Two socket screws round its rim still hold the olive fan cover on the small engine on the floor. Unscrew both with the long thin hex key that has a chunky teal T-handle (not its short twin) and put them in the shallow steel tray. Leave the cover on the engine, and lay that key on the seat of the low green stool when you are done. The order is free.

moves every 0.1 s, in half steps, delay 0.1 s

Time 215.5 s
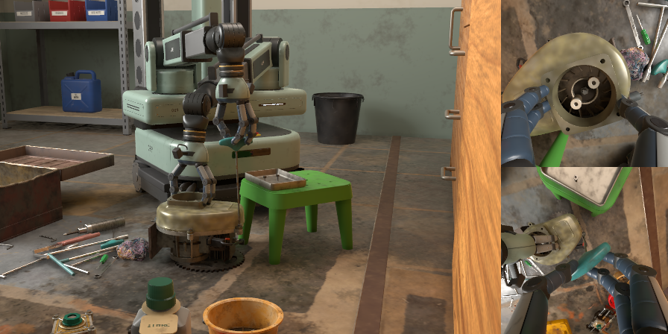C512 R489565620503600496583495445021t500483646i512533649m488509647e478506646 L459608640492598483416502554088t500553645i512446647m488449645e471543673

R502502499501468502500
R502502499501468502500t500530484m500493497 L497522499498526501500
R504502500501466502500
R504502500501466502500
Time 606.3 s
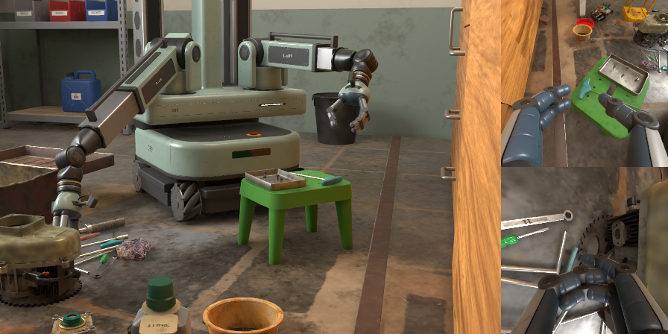C512 R387632612506585448467452419000t500517618i512503643m488482597e395567666 L564564672467568435411500546040t500529645i512472647m488472647e569522731

R614420529503532480500
R620424523503534475500
R623426519503534475500
R624426517503534475500
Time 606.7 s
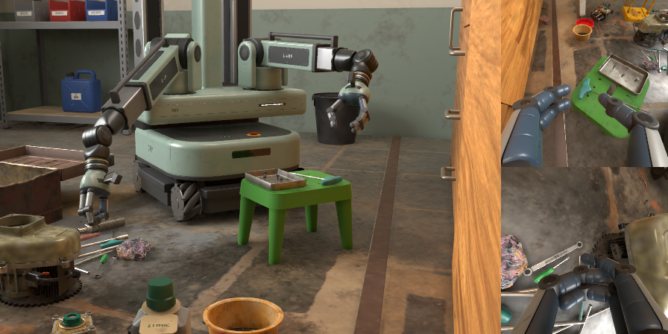C512 R403620617506585448451457425000t500517618i512503643m488482597e407558671 L564564672467568435411500546040t500529645i512472647m488472647e569522731

R624426517503534475500
R624426517503534475500
R625426519503534475500
R626430522504532477500
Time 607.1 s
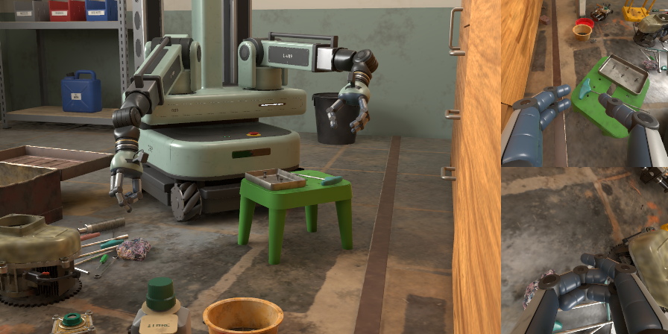C512 R424608620507585448431466435000t500517618i512503643m488482597e423548675 L564564672467568435411500546040t500529645i512472647m488472647e569522731

R627434529507528478500
R627440535511524483500
R628446543512518487500
R627454548515514488500
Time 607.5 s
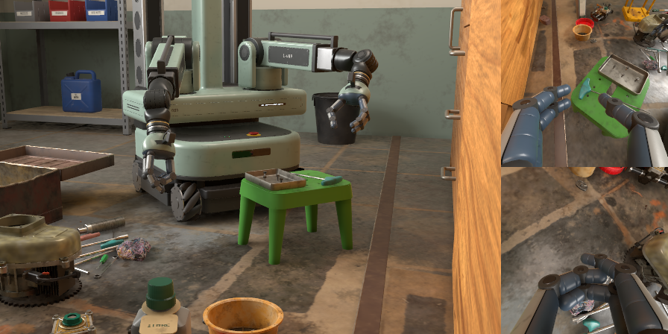C512 R447596625509587451417479448000t500517618i512503643m488482597e442537680 L564564672467568435411500546040t500529645i512472647m488472647e569522731

R628458554515510490500
R627460556518508491500
R625460559519506493500
R627460556519506493500
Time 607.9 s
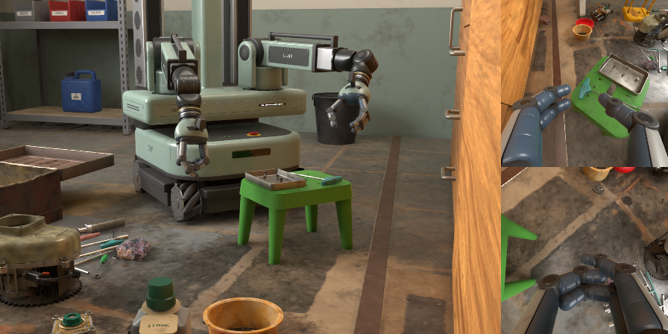C512 R468589634510590458413487452000t500517618i512503643m488482597e458530684 L564564672467568435411500546040t500529645i512472647m488472647e569522731

R627464556519506493500
R627470558519506493500
R628478560517504494500
R631490561516502496500
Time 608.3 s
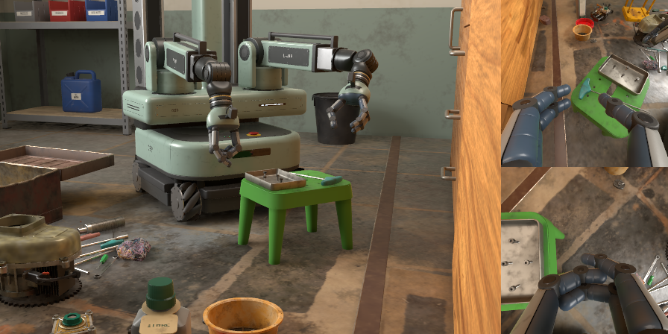C512 R486584643512593466411494454000t500517618i512503643m488482597e469525686 L564564672467568435411500546040t500529645i512472647m488472647e569522731

R631500561515500499500
R615508554513498499500
R587510544
R556508528
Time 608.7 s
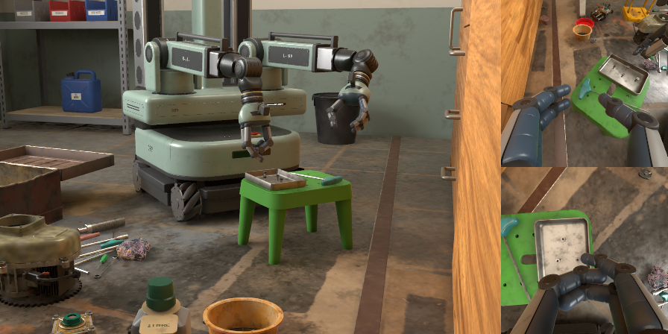C512 R507584653512596473411499454000t500517618i512503643m488482597e486524690 L564564672467568435411500546040t500529645i512472647m488472647e569522731

hold
hold
hold
hold
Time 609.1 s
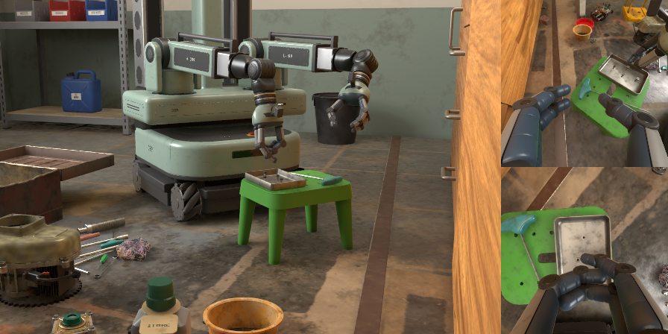C512 R514585656513596475411500454000t500517618i512503643m488482597e491524691 L564564672467568435411500546040t500529645i512472647m488472647e569522731

hold
R500500500t500478521i500514502m500523542
Rt500451526i500529503m500545549
Rt500443524i500536503m500562546
R500498500t500445511i500541502m500569535
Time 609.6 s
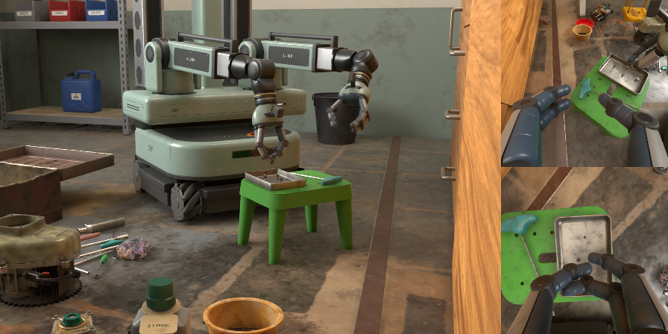C512 R514585656513596475411500454021t500479643i512526647m488508639e491525691 L564564672467568435411500546040t500529645i512472647m488472647e569522731

Rt500459504i500538502m500562507
Rt500465501i500532500m500542500
Rt500479500
Ri500510499
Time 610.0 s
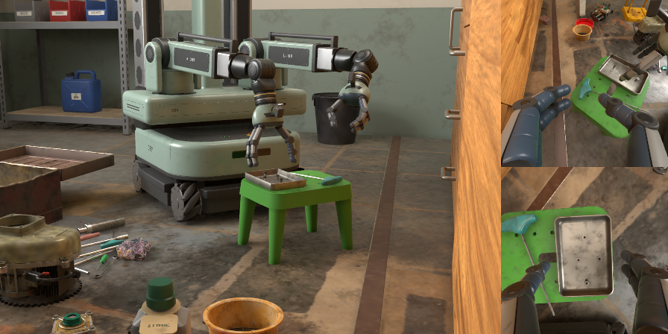C512 R514585656513596475411500454115t500434648i512565648m488569647e491525691 L564564672467568435411500546040t500529645i512472647m488472647e569522731

Rt500496499i500507498
Rt500497499i500505499
Rt500496499
hold
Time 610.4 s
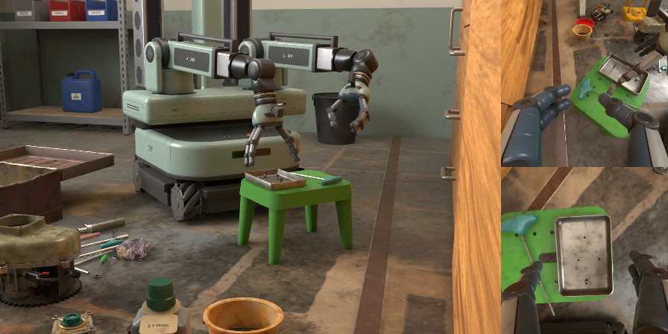C512 R514585656513596475411500454126t500426646i512574647m488574646e491525691 L564564672467568435411500546040t500529645i512472647m488472647e569522731

R500506500
R501516497
R501528497
R502540495
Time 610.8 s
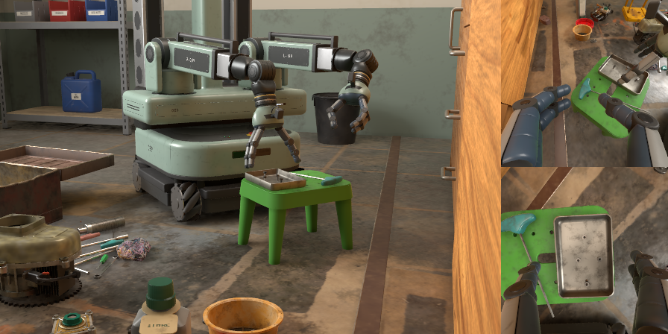C512 R515587656513596475411500454126t500425646i512574647m488574646e491525691 L564564672467568435411500546040t500529645i512472647m488472647e569522731

R502544495
R502544495
R502538495
R500530496
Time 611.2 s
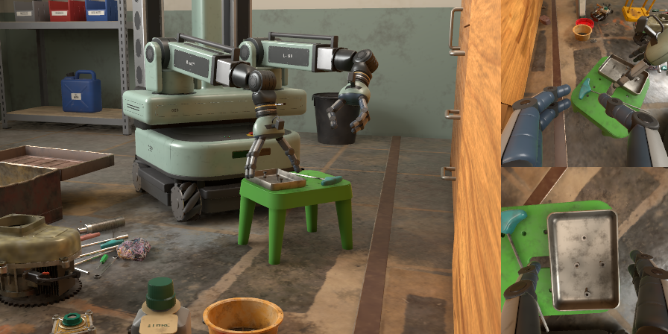C512 R515594655513596475411500454126t500425646i512574647m488574646e492531690 L564564672467568435411500546040t500529645i512472647m488472647e569522731

R501520497
R499512498
hold
R500502500
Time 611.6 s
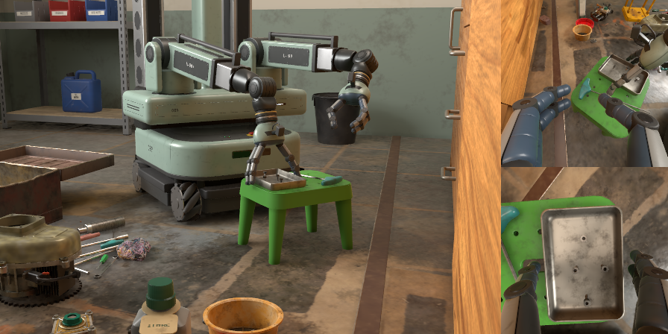C512 R515598655513596475411500454126t500425646i512574647m488574646e492534689 L564564672467568435411500546040t500529645i512472647m488472647e569522731

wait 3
Rt500505500i500495500m500494500
hold
Ri500496500m500495500
Rt500503500i500496500m500495500
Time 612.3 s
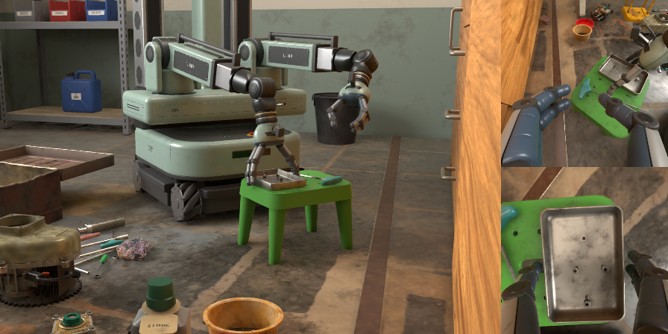C512 R515598655513596475411500454122t500429646i512569647m488568647e492535689 L564564672467568435411500546040t500529645i512472647m488472647e569522731

Rt500503500i500496500m500495500
Rt500503500i500496500m500495500
Rt500503500i500496500m500495500
Rt500503500i500496500m500495500
Rt500503500i500496500m500495500
Rt500503499i500496499m500495500
Rt500499499i500496499m500500501
Rt500501500i500500501m500498500
Rt500510502i500496501m500492501
Rt500518503i500490502m500487501
